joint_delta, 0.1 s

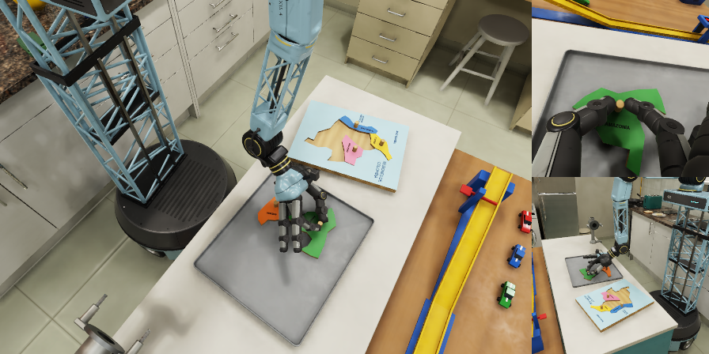R joints 1 83 -8 106 10 -59 91, 737 -143 838, 75 -26 -61, -21 -97 15, 11, tips 0 -19 176, 30 124 157, 0 16 179, -30 123 158. Torso joints 805. Camera 779 -567 1698, -23 48 -85, 90 44 0

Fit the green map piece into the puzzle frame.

R500500500500500500500489t500503499i500498502m500493497r500501500
